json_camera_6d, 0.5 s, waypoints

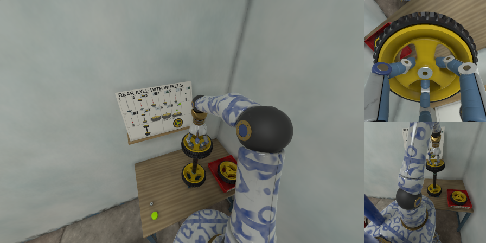R 82 119 718, 2 78 62, -78 -38 49, 38, tips 0 -26 146, 23 14 146, -24 14 146. Base. Camera 1572, 0 -78 -63
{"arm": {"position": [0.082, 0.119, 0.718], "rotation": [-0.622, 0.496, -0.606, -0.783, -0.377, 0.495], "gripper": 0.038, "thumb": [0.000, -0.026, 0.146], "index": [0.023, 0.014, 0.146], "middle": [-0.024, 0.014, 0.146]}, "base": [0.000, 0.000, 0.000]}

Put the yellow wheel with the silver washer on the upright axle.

{"arm": {"position": [0.082, 0.136, 0.733], "rotation": [-0.622, 0.497, -0.606, -0.783, -0.378, 0.494], "gripper": 0.023, "thumb": [0.000, -0.010, 0.140], "index": [0.004, 0.004, 0.137], "middle": [-0.003, 0.001, 0.136]}, "base": [0.000, 0.000, 0.000]}
